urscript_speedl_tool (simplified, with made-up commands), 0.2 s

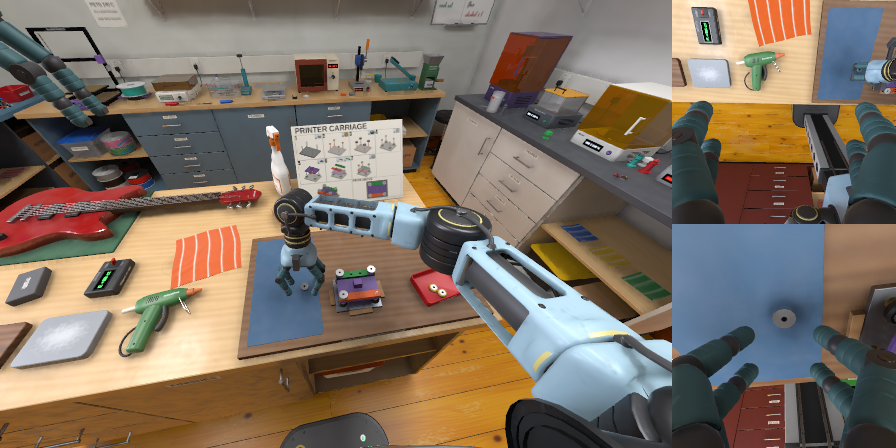R -86 523 294, 1 95 -30, 100 0 1, 47, tips 19 -31 131, 19 32 131, -19 32 131, -19 -32 131. L -372 97 281, 0 100 0, 98 0 17, 112, tips 19 66 131, 19 -66 131, -19 -66 131, -19 66 131. Base. Head -10 45. Camera 1448, 0 71 70, 100 0 0

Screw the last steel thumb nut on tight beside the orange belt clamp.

right: speedl(in_tool([0.003, 0.000, 0.014, 0.00, 0.00, 0.00]), a=5)
right: rq_move(148)
right: set_thumb([0.000, 0.000, 0.000])
right: set_index([0.000, 0.000, 0.000])
right: set_middle([0.000, 0.000, 0.000])
right: set_ring([0.000, 0.000, 0.000])
left: speedl(in_tool([0.000, 0.000, 0.000, 0.00, 0.00, 0.00]), a=5)
left: rq_move(0)
left: set_thumb([0.000, 0.000, 0.000])
left: set_index([0.000, 0.000, 0.000])
left: set_middle([0.000, 0.000, 0.000])
left: set_ring([0.000, 0.000, 0.000])
set_base([0.000, 0.000, 0.00])
set_head([0.00, 0.00])
